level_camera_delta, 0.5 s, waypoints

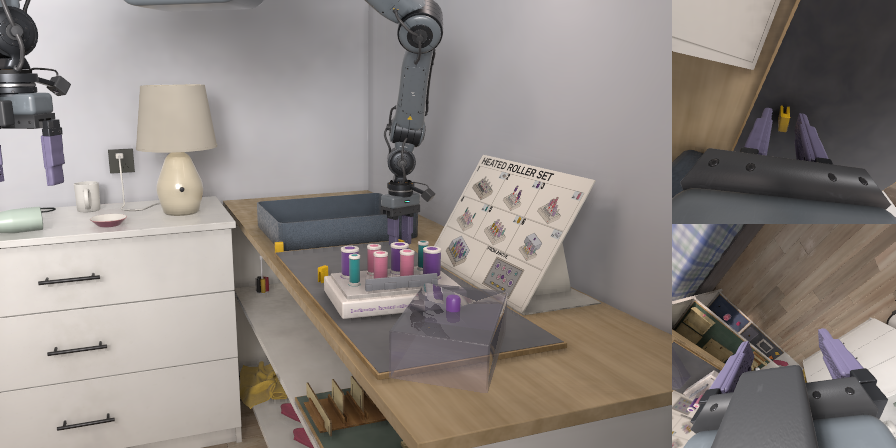R -475 151 957, 0 100 0, -98 0 21, 94. L 163 436 1609, 0 100 0, -81 0 -58, 34. Base. Camera 484, 0 24 97, 100 1 0

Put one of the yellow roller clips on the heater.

R500500500 L500502500500500500466
